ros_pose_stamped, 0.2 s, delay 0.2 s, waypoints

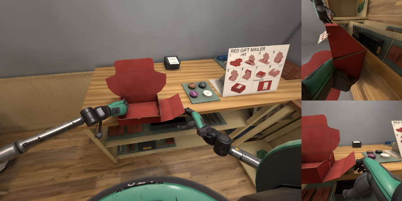R 379 -220 37, 47 55 -69, 88 -38 30, 70, tips 15 4 124, 20 89 125, 4 89 125, -13 90 122, -28 92 108. L 517 98 29, 81 3 -59, 3 100 9, 3, tips 15 -38 123, 21 -57 123, 4 -56 125, -12 -55 122, -28 -57 109. Base. Head -9 47. Camera 86 -12 547, 66 -10 -75, -15 -99 0
right_pose: {position: {x: 0.3793, y: -0.2202, z: 0.0366}, orientation: {x: -0.735, y: -0.552, z: -0.384, w: 0.085}}
right_gripper: {position: 0.0702}
right_thumb: {thumb_x: 0.0148, thumb_y: 0.0042, thumb_z: 0.1242}
right_index: {index_x: 0.0205, index_y: 0.0894, index_z: 0.1254}
right_middle: {middle_x: 0.0041, middle_y: 0.0895, middle_z: 0.1250}
right_ring: {ring_x: -0.0125, ring_y: 0.0898, ring_z: 0.1217}
right_little: {little_x: -0.0275, little_y: 0.0915, little_z: 0.1082}
left_pose: {position: {x: 0.5174, y: 0.0983, z: 0.0286}, orientation: {x: 0.033, y: 0.890, z: 0.035, w: 0.454}}
left_gripper: {position: 0.0033}
left_thumb: {thumb_x: 0.0150, thumb_y: -0.0379, thumb_z: 0.1232}
left_index: {index_x: 0.0207, index_y: -0.0566, index_z: 0.1230}
left_middle: {middle_x: 0.0036, middle_y: -0.0558, middle_z: 0.1250}
left_ring: {ring_x: -0.0123, ring_y: -0.0545, ring_z: 0.1218}
left_little: {little_x: -0.0279, little_y: -0.0571, little_z: 0.1095}
base: {forward: 0.0000, left: 0.0000, turn_left: 0.000}
head: {pan: -0.151, tilt: 0.821}

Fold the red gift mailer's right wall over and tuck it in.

right_pose: {position: {x: 0.3845, y: -0.1816, z: 0.0637}, orientation: {x: -0.754, y: -0.564, z: -0.335, w: -0.033}}
right_gripper: {position: 0.0701}
right_thumb: {thumb_x: 0.0148, thumb_y: 0.0048, thumb_z: 0.1242}
right_index: {index_x: 0.0209, index_y: 0.0897, index_z: 0.1255}
right_middle: {middle_x: 0.0041, middle_y: 0.0896, middle_z: 0.1250}
right_ring: {ring_x: -0.0125, ring_y: 0.0902, ring_z: 0.1217}
right_little: {little_x: -0.0277, little_y: 0.0920, little_z: 0.1082}
left_pose: {position: {x: 0.5198, y: 0.0993, z: 0.0198}, orientation: {x: 0.031, y: 0.883, z: 0.035, w: 0.468}}
left_gripper: {position: 0.0000}
left_thumb: {thumb_x: 0.0206, thumb_y: -0.0752, thumb_z: 0.1013}
left_index: {index_x: 0.0200, index_y: -0.0423, index_z: 0.1168}
left_middle: {middle_x: 0.0047, middle_y: -0.0436, middle_z: 0.1189}
left_ring: {ring_x: -0.0119, ring_y: -0.0490, ring_z: 0.1196}
left_little: {little_x: -0.0278, little_y: -0.0574, little_z: 0.1094}
base: {forward: 0.0000, left: 0.0001, turn_left: 0.000}
head: {pan: -0.155, tilt: 0.808}
